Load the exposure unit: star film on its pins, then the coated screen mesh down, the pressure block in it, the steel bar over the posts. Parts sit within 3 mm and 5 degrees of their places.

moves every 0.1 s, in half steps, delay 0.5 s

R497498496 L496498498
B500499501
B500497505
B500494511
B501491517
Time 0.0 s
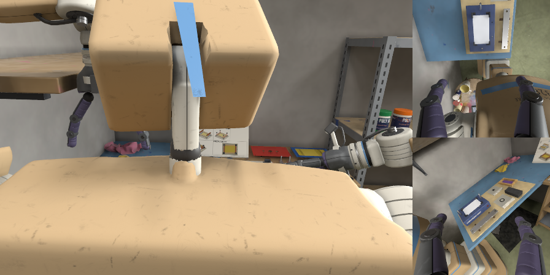C519 R553575407419544540557541571126t500426646i500574647e635569337 L453548381500600500600500495126t500575646i500426647e405488351

B501488523
B501485528
R499496497 B501482533
L500498496 B501479538
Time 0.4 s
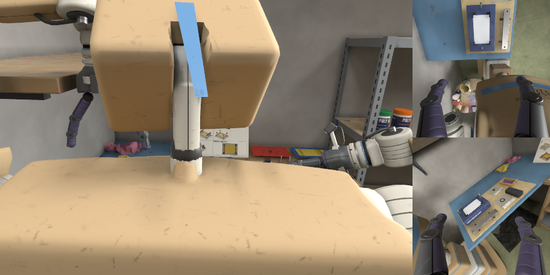C519 R552575408419544539556541572126t500426646i500574647e636569339 L453548380500600500600500497126t500575646i500426647e406488350

B501476543
R499498497 B502473549
B503472553
B503469559
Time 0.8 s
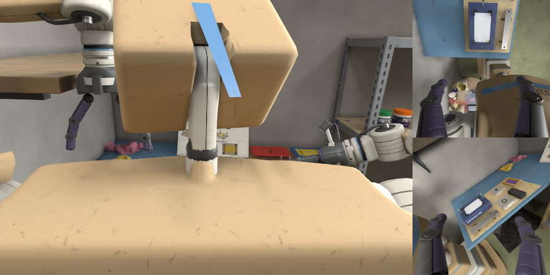C519 R551575413416544532550541576126t500426646i500574647e640569351 L455548377500600500600500505126t500575646i500426647e411488343

B503467561
B503464566
B503462569
B504460573
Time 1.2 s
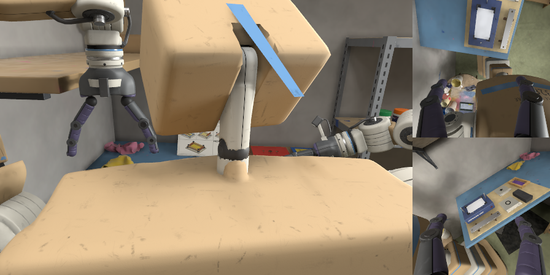C519 R549575420412544520539541582126t500426646i500574647e646569372 L459548371500600500598500519126t500575646i500426647e420488331

B504458577
B504458578
B505457580
B505455583
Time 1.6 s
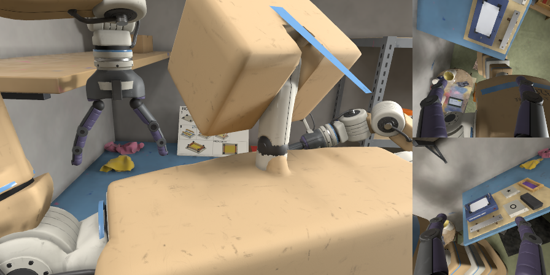C519 R545575429410544505525541588126t500426646i500574647e648569393 L464548366500600500594500535126t500575646i500426647e430488322

B505454584
B505453587
B505453587
B505452588
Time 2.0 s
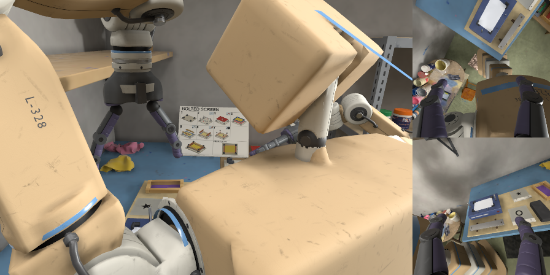C519 R538575440411544484504541591126t500426646i500574647e646569428 L473548359500600500583500556126t500575646i500426647e450488309

B505452587
B505452588
B506453587
B506452588
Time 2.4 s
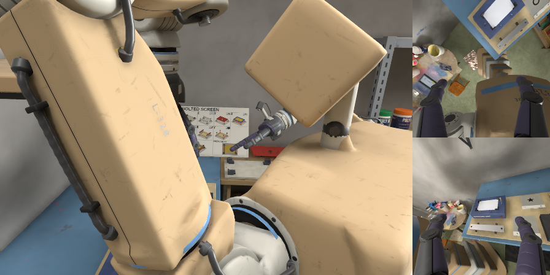C519 R525575450420544460478541588126t500426646i500574647e630569474 L486548355500600500564500577126t500575646i500426647e480488300

B505454586
B505454585
B505455582
B504458578
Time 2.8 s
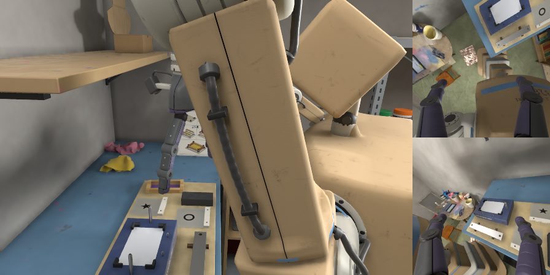C519 R511575456433544440456541580126t500426646i500574647e607569506 L498548354500600500542500591126t500575646i500426647e507488299

B504459577
B504460573
B504462570
B504464566
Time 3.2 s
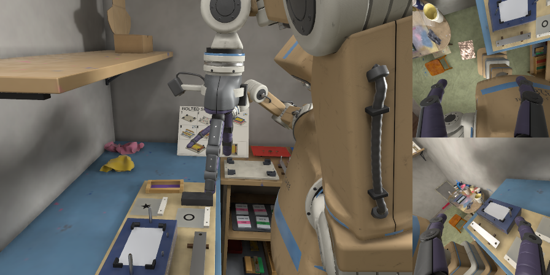C519 R498575459447544427440541568126t500426646i500574647e584569525 L508548356500600500521500598126t500575646i500426647e526488303

B503465564
B502468559
B502471554
B503473550
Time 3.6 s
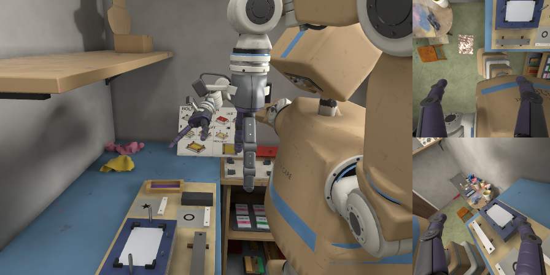C519 R484575458467544416425541551126t500426646i500574647e547569545 L518548361500600500496500600126t500575646i500426647e551488316

B503475546
B503477542
B503480537
B502484529
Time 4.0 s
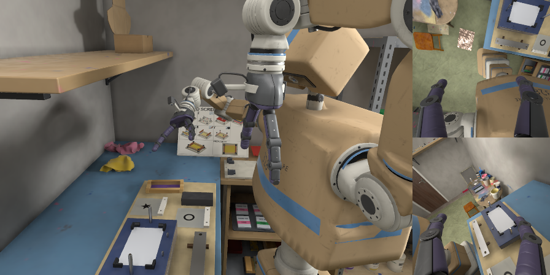C519 R475575455481544412418541539126t500426646i500574647e526569551 L525548365500600500481500598126t500575646i500426647e563488324

B500486524
B500490518
B500494512
B499497507
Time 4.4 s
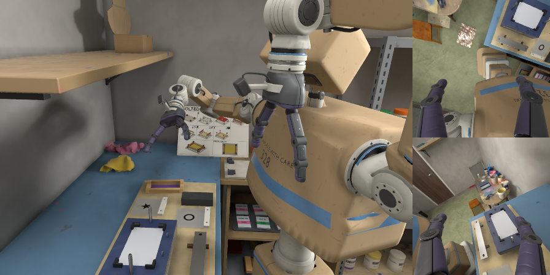C519 R470573450492544411413540528126t500426646i500574647e506569554 L532547367500600501468499595126t500575646i500426647e571488336

hold
hold
R496506507
hold
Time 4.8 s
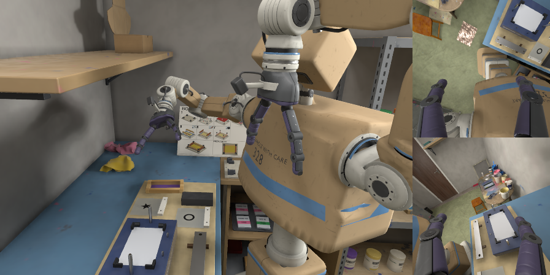C519 R465574449498544410411541522126t500426646i500574647e493569555 L532547371500600500461500592126t500575646i500426647e575487344

hold
R496504507 L495500502
R496506507499500497500
R497506505499502493500
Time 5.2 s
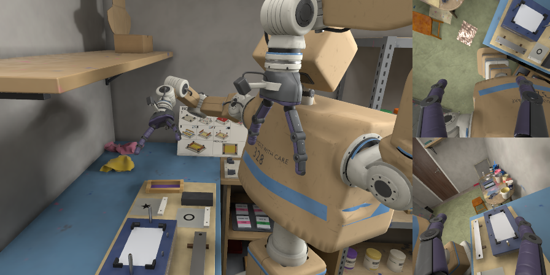C519 R465574449499544410411541521126t500426646i500574647e493569555 L532548371500600500461500592126t500575646i500426647e575487345

R498508504500504488500
R497508505501508482500e496496498
R497510505500510475500e497490501
R497512505499512468500e497490501
R496514507499516461500e498496499
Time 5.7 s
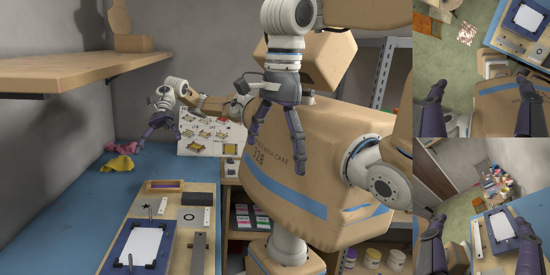C519 R465574449499544410412542521126t500426646i500574647e493569555 L532548371500600500461500592126t500575646i500426647e575487345

R496516507500518454500e500494500
R497518505500520450500e497490501
R498520508500522445500e501492503
R497520510500526438500e503492504
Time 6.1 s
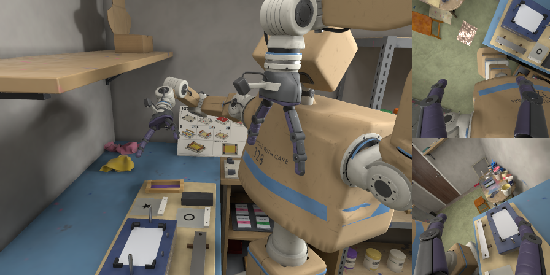C519 R465575449500544410419552525126t500426646i500574647e493568556 L532548371500600500461500592126t500575646i500426647e575487345

R495522509501528432500e501488503
R494524511503530428500e501488503
R493526512504532422500e503486504
R492528514504534418500e503488504
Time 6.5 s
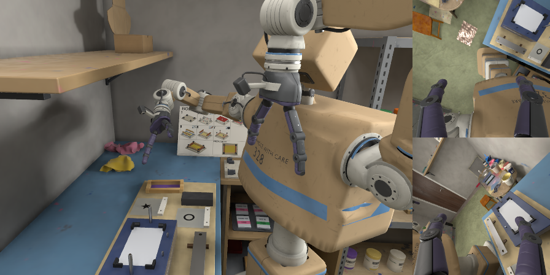C519 R465578450502543410443575535126t500426646i500574647e494566556 L532548371500600500461500592126t500575646i500426647e575487345

R492528514503536415500e504486505
R491530516504538413500
R489532519505542407500
R490534522507542404500
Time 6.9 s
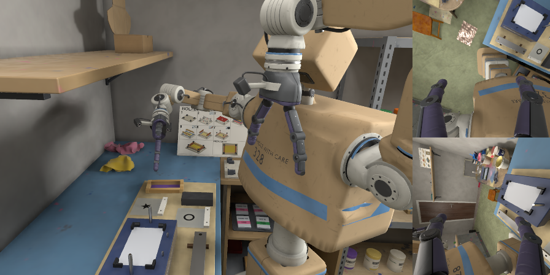C519 R464581451505543410493590542126t500426646i500574647e496563558 L532548371500600500461500592126t500575646i500426647e575487345

R488534526507544404500
R488534526508544406500
R489534528509544405500
R489536533508546402500
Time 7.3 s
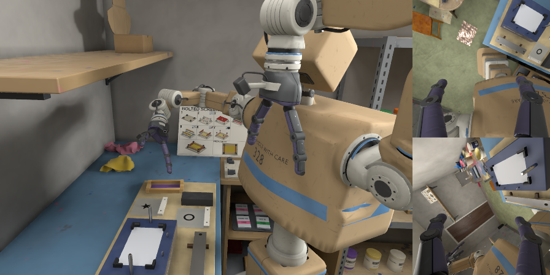C519 R463587453507541409556574538126t500426646i500574647e497560559 L532548371500600500461500592126t500575646i500426647e575487345

R488536534507548404500
R489536537507548404500
R488534539508548406500
R489534542508548406500
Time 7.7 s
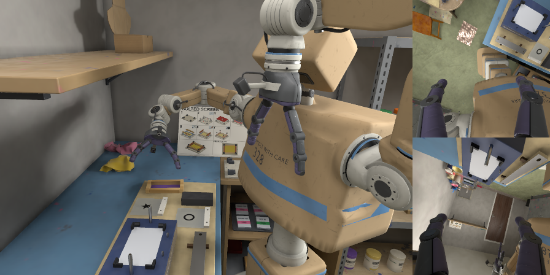C519 R462593458507541409598515515126t500426646i500574647e499555560 L532548371500600500461500592126t500575646i500426647e575487345

R492534544507548408500
R492532544507546413500e509464500
R494530545508546415500e508460498
R494528545506546419500e506458494
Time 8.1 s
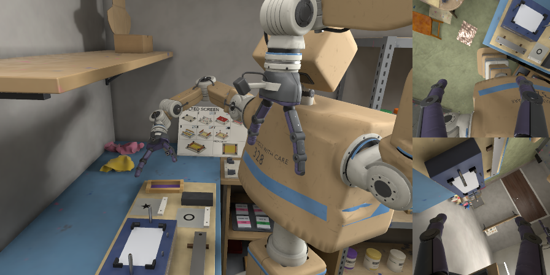C519 R460600465506542409583447481126t500426646i500574647e501550561 L532548371500600500461500592126t500575646i500426647e575487345

R496526545507546421500e507462495
R497524546506544426500e509464496
R498522545504542431500e507464495
R501520544504540434500e506466494
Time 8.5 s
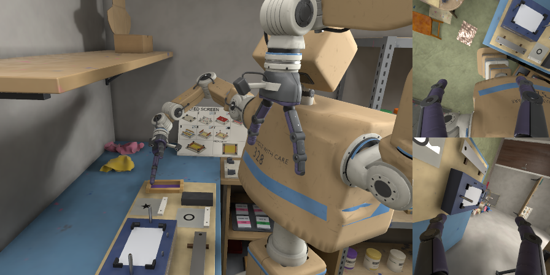C519 R459607474503544410521412457126t500426646i500574647e502546561 L532548371500600500461500592126t500575646i500426647e575487345

R499518543504538438500e507462492
R498516540504536443500e507464492
R500514537504534447500e507466492
R500510534504530455500e508466493
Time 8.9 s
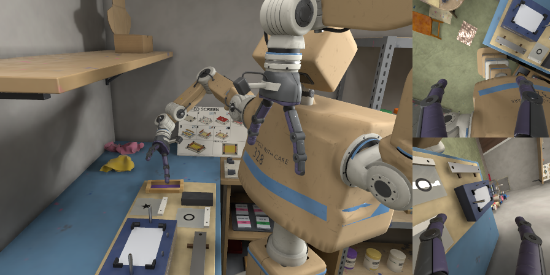C519 R459611483499548412457421457126t500426646i500574647e503541560 L532548371500600500461500592126t500575646i500426647e575487345

R501510532503528458500e507468492
R501508528501524464500e507470492
R500508525501522469500e507470492
R499508522503518474500e507470492
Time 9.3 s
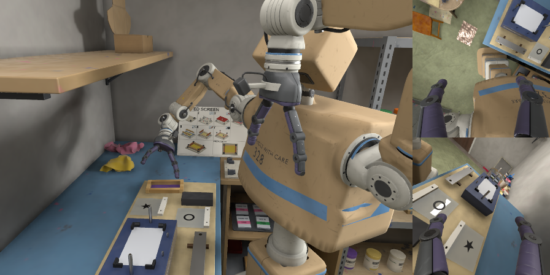C519 R460615493497552415414456476126t500426646i500574647e503537559 L532548371500600500461500592126t500575646i500426647e575487345

R499508518503514479500e507472492
R498506512501510485500e507474492
R495504509500506491500e506476494
hold
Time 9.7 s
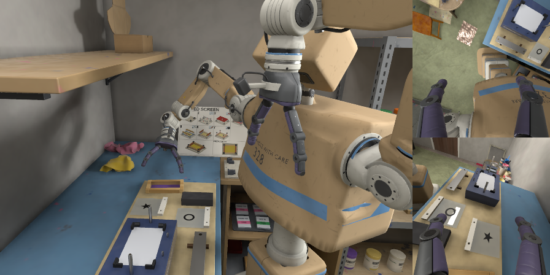C519 R461616499496555416402481492126t500426646i500574647e503535559 L532548371500600500461500592126t500575646i500426647e575487345

R496504503
R496504503500500500500
hold
hold
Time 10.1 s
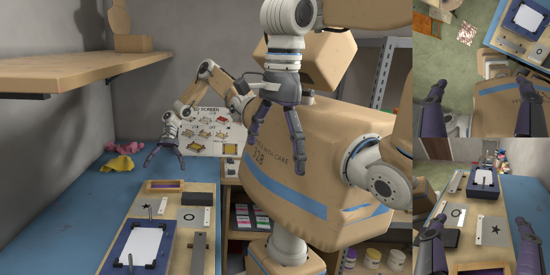C519 R462617502496557418400497503126t500426646i500574647e503533558 L532548371500600500461500592126t500575646i500426647e575487345

hold
hold
R492506502
R491508504
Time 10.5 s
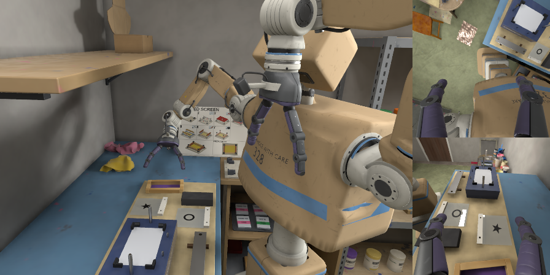C519 R462617503495557418400498504126t500426646i500574647e503533558 L532548371500600500461500592126t500575646i500426647e575487345

R492506502
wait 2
R495522497t500502500i500498500
R495542493t500512500i500488500
R494568485
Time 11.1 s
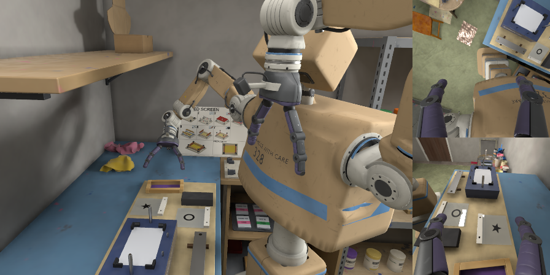C519 R461617503495557418400498504126t500426646i500574647e503534558 L532548371500600500461500592126t500575646i500426647e575487345

R494582481t500510499i500489499
R494588481501500498500t500507499i500490499
R494584483t500506500i500489500
R494568490t500505500i500488500
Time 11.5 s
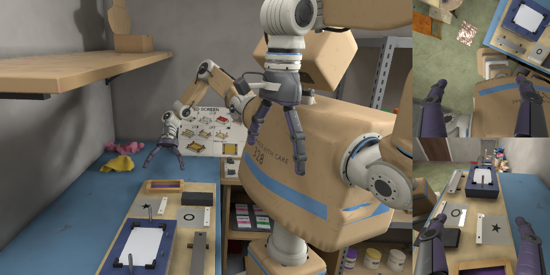C519 R461620502495557418400498504126t500427646i500572647e502537559 L532548371500600500461500592126t500575646i500426647e575487345

R494546494t500506500i500487500
R494526499t500507500i500488500
Rt500508500i500488500
Rt500508500i500488500
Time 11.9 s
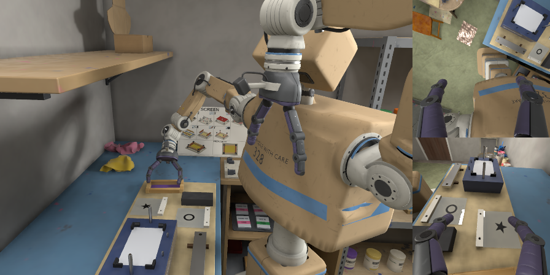C519 R461634499496556417400499504101t500440646i500558647e500549560 L532548371500600500461500592126t500575646i500426647e575487345

R493506501t500508500i500488500
Rt500508500i500488500
Rt500509500i500494500
Rt500512500i500495500
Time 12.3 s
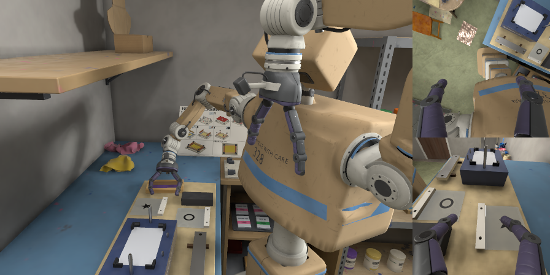C519 R461643497496557418400499504076t500449646i500542647e501559561 L532548371500600500461500592126t500575646i500426647e575487345

Rt500512500i500496500
Rt500512500
Rt500504499i500491498
Rt500511496i500480493
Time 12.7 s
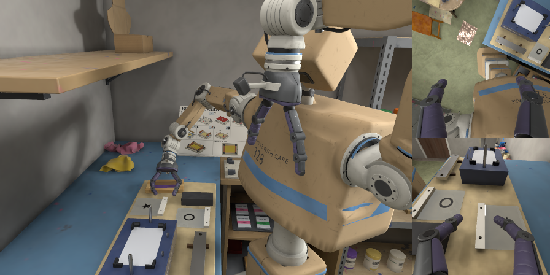C519 R461643497496557418400499505052t500459646i500528647e501559561 L532548371500600500461500592126t500575646i500426647e575487345

R494510499t500504499i500495499
R493514496t500508499i500493498
R492518493t500497503i500512504
R492520493t500496502
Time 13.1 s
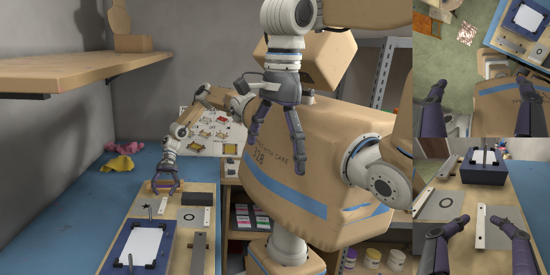C519 R461643497496557418400499505033t500474646i500523647e501559561 L532548371500600500461500592126t500575646i500426647e575487345

R492520493
R492522493
R495522493502500501500
R495522493
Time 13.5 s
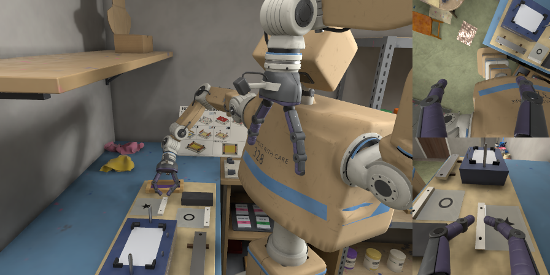C519 R461644496496557418400499505014t500481644i500512644e501561561 L532548371500600500461500592126t500575646i500426647e575487345

R494526494
R492530498
R491530500500500500500
R493530501
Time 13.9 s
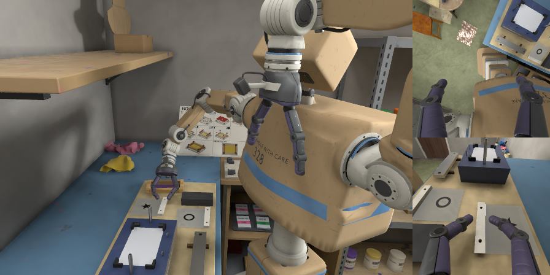C519 R461647495496557418400499505029t500477646i500522647e501564561 L532548371500600500461500592126t500575646i500426647e575487345

R495524502
hold
hold
Rt500501500i500499500
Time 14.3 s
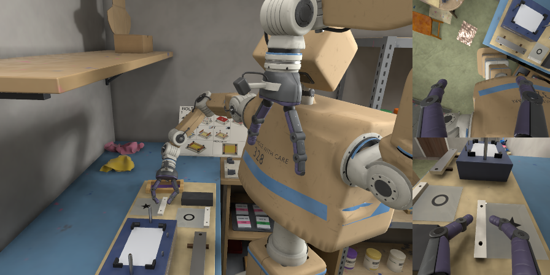C519 R461651493495557418400498505030t500476646i500523647e502569560 L532548371500600500461500592126t500575646i500426647e575487345

Rt500505500i500495500
hold
hold
Rt500506499i500495500
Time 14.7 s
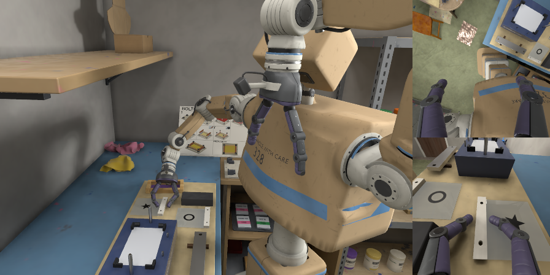C519 R461654493495557418400498505029t500476646i500522646e502572559 L532548371500600500461500592126t500575646i500426647e575487345

Rt500507499i500495500
Ri500495500
Rt500506500i500495500
Rt500501500i500495500
Rt500502499i500498499
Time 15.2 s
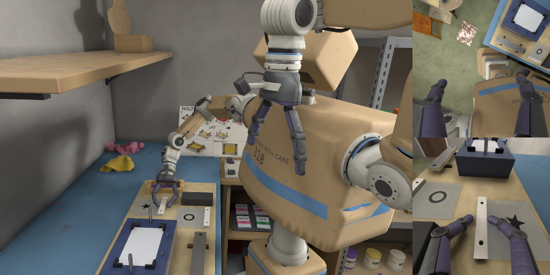C519 R461654493495556418400499505025t500478647i500519647e502572559 L532548371500600500461500592126t500575646i500426647e575487345

Rt500511495i500484493
Rt500521490i500471485
Rt500527487i500464479
hold
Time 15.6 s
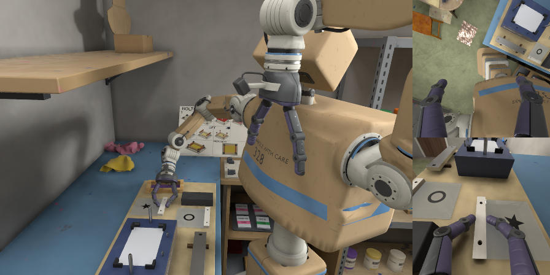C519 R461654493495557418400498505018t500482647i500517647e502572559 L532548371500600500461500592126t500575646i500426647e575487345

hold
Rt500524488
R494502503 L495492502
R494492503e504470505 L496480503e525488475
R493476501t500521490i500469483e507460504 L496468503e523472471
R495464502t500515493i500477489e506448506 L497458501e523462471
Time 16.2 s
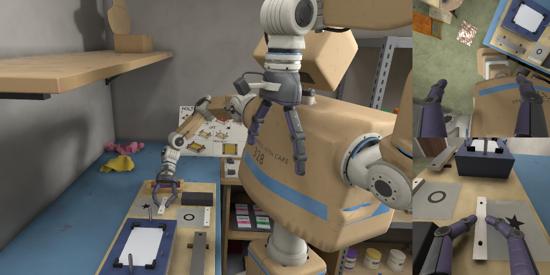C519 R461654493495557418400498505013t500485645i500515646e502572559 L532548371500600500461500592126t500575646i500426647e575487345

R493456501t500511496i500483493e503436506 L496450500e526458482
R492454502e502434505 L495446502e527458488
R492460502e503440506 L495452502e525460479
R494462503e504442505 L495456502e524460477
R494464503e504442505 L495456502e525460475
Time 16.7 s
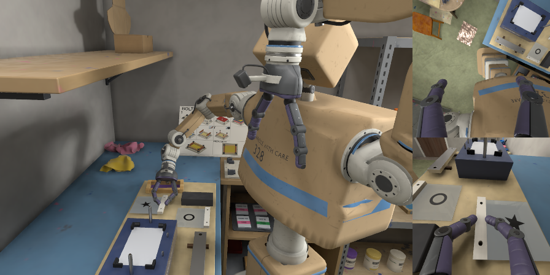C519 R461651493495557418400498505013t500484645i500514646e502569560 L532544371500600500461500592126t500575646i500426647e575484345

R492464502e503442504 L495454502e523460474
R492464502e503444504 L495456502e523462471
R492466502e503444504 L495458502e523462471
R492466502e503446504 L495458502e523462471
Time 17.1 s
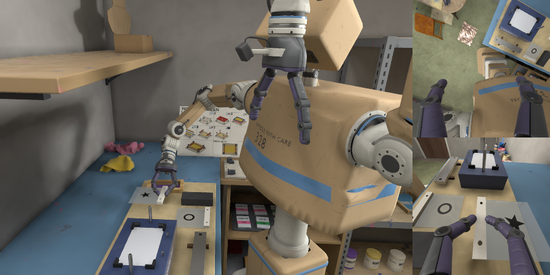C519 R461640493495557418400498505014t500484646i500515646e503559560 L532533371500600500461500592126t500575646i500426647e576474347

R492464502e504444505 L495456502e523462474
R492468502e504446505 L495458502e523464471
R492470502e503448504 L495460502e524464470
R490466501e504446505 L495458502e524462472
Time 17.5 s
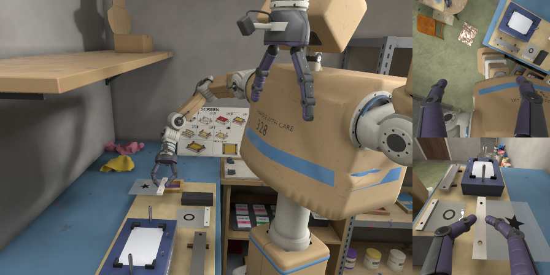C519 R461629493495557418400498505014t500484646i500515646e503548560 L532522371500600500461500592126t500575646i500426647e576462348

R492466502e504446505 L496456500e524462472
R492470502e505452503 L495462502e520464463
R492484502e506466501 L495474502e518472455
R490498501e505480503 L495488502e519488460
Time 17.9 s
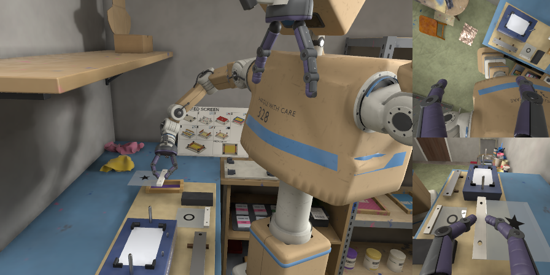C519 R461621493495557418400499505014t500484646i500515646e504542560 L532514371500600500461500592126t500575646i500426647e576455348

R489504503e506484506
L495498502
hold
hold
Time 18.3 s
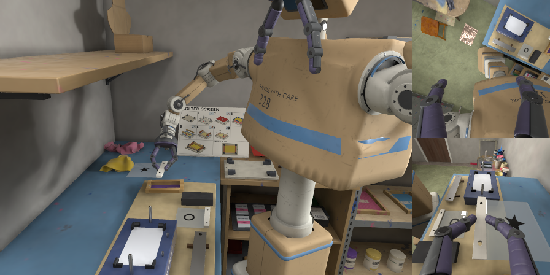C519 R461613493495557418400498505014t500484646i500515646e504534560 L532506371500600500461500592126t500575646i500426647e576446347

R494508485
R497510464
R500510441
R507510421
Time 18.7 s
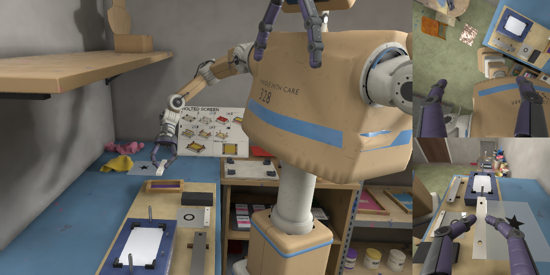C519 R461611493495557418400498505014t500484646i500515646e504533560 L532505371500600500461500592126t500575646i500426647e575444346

R513510407t500515494i500480491
R514508400t500517492i500476489
R513508398t500520491i500473487
R512510399t500522489i500470484
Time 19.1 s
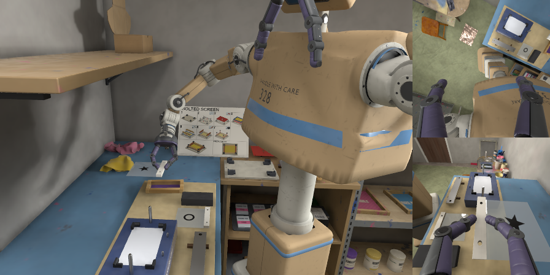C519 R462612488495557418400498505014t500484646i500515646e504536559 L532504371500600500461500592126t500575646i500426647e575444346

R513512398t500524488i500466481
R511512401t500525487i500465479
R511514406i500465480
R511518410
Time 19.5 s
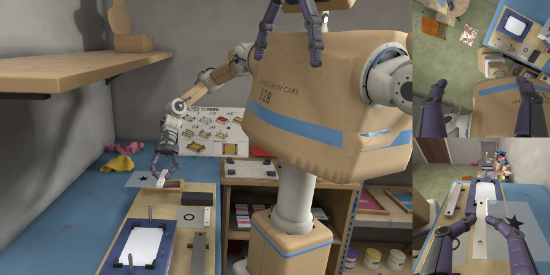C519 R465613467495557418400499505014t500484646i500515646e504546554 L532504371500600500461500592126t500575646i500426647e575444346

R510524419
R510532423
R508538436499498502500
R506544444
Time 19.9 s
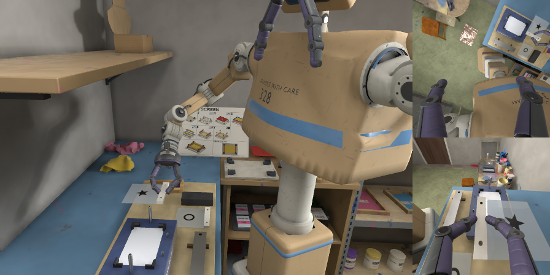C519 R469615445495557418400499505013t500485645i500515646e502558543 L532504371500600500461500592126t500575646i500426647e575444346

R504552459500500500500
R502554471
R500548484
R497538494
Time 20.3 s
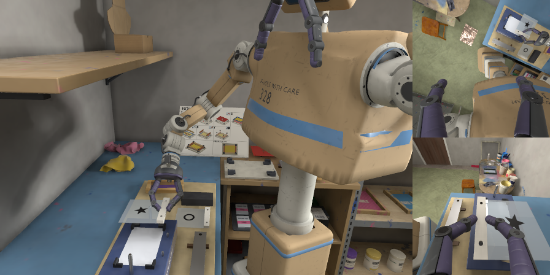C519 R472620428495557418400499505013t500485645i500515646e501568531 L532504371500600500461500592126t500575646i500426647e575444346

R498522499t500522489i500468482
R496510503t500516494i500476489
Rt500511496i500483493
hold
